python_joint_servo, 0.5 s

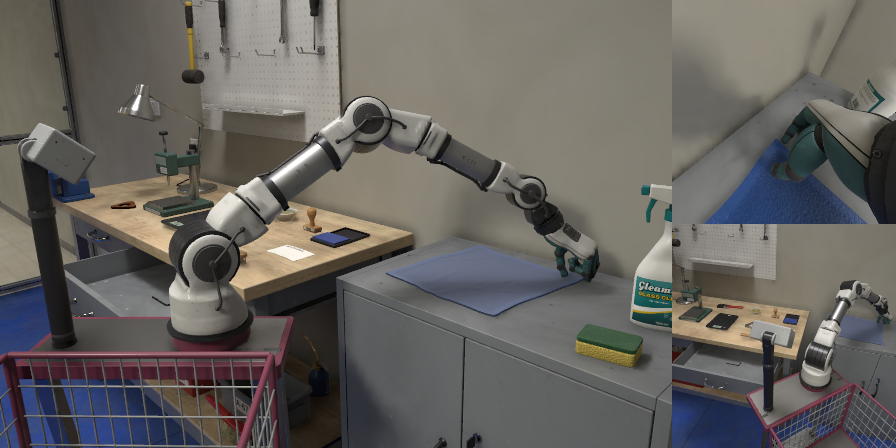R joints 61 53 -28 73 17 23 42, 459 -898 189, 29 -11 -95, -50 -87 -5, 21, tips 15 22 124, 16 72 126, 6 43 74, -10 41 66. Camera -821 -439 684, 96 6 -28, 6 -100 -3
arm.servo_j([1.056, 0.917, -0.481, 1.269, 0.297, 0.400, 0.726])
arm.gripper.move(0.021)
arm.move_thumb(0.015, 0.022, 0.124)
arm.move_index(0.016, 0.072, 0.126)
arm.move_middle(0.006, 0.043, 0.074)
arm.move_ring(-0.010, 0.041, 0.066)

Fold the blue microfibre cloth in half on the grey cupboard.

arm.servo_j([1.059, 0.919, -0.478, 1.268, 0.298, 0.403, 0.725])
arm.gripper.move(0.009)
arm.move_thumb(0.015, 0.030, 0.124)
arm.move_index(0.016, 0.062, 0.125)
arm.move_ring(-0.010, 0.040, 0.065)
